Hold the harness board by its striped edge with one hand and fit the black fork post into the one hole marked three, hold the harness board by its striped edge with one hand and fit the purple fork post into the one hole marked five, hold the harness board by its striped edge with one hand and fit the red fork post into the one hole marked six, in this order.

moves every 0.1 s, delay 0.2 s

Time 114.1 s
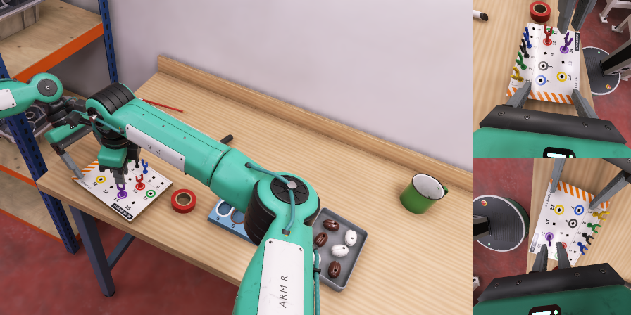C547 R456669377500600501502499600019e532610324 L434680396552578465443501418084e341631350

R500511500
R500506500500500500500
R500504500
hold
hold
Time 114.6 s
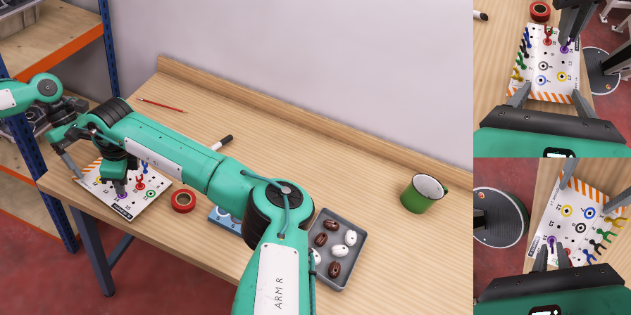C547 R456675377500600500499500600019e532613324 L434680396552578465443501418084e341631350

hold
R501501500
R501503500500500500481
hold
hold
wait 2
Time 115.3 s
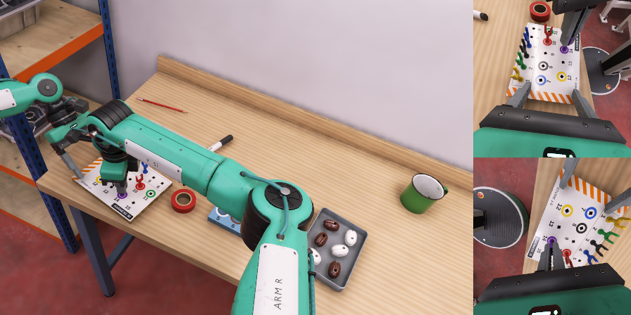C547 R456676377500600500499500600005e532613324 L434680396552578465443501418084e341631350

hold
R500498500
R500495500
R500491500
R500488500
R500491500
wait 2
